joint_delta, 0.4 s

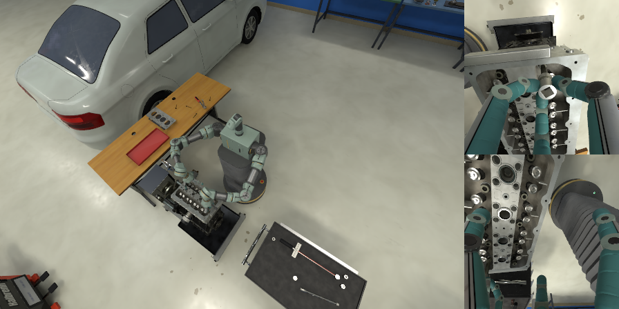R joints 96 34 -84 91 146 -122 -63, 506 -160 1033, -12 9 -99, -96 26 14, 142, tips 0 -82 147, 71 41 147, -71 41 147. L joints 79 14 -65 81 110 -130 -51, 607 62 979, 22 1 -98, 89 40 21, 14, tips 0 24 145, 10 -5 145, -9 -5 145. Torso joints 360. Base. Camera 750 552 2515, -37 -34 -87, -56 82 -9

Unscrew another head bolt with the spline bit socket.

Rt500500500i499500500 L509503485500505511574512t500466478i473526472m526522475 B500500500
